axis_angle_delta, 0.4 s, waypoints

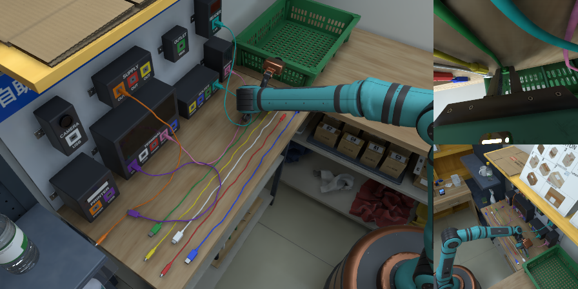R 754 -336 15, -15 -80 -58, 98 -19 0, 16. Camera 551 615 906, 26 -57 -78, -91 -42 0

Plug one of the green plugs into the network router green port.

position: 0.7 1.1 5.9; rotation: 0.47 0.07 0.88 15.9; gripper: 0.0
